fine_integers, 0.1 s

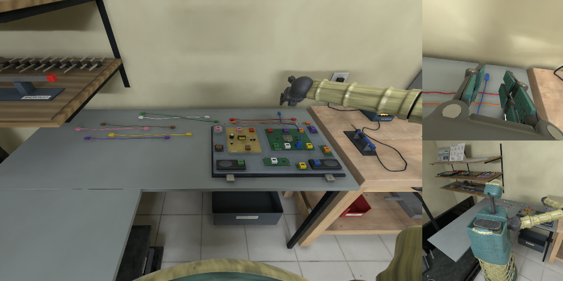R 885 -593 988, 68 -29 -67, -40 -92 0, 40. Base. Head -12 42. Camera 132 -20 1487, 72 -16 -67, -21 -98 0
88501,-59291,98780,26743,-5512,11875,4005,0,0,0,-2167,7393

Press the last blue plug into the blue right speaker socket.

89957,-59373,94804,25328,-5106,14197,4005,1,0,3,-2165,7393
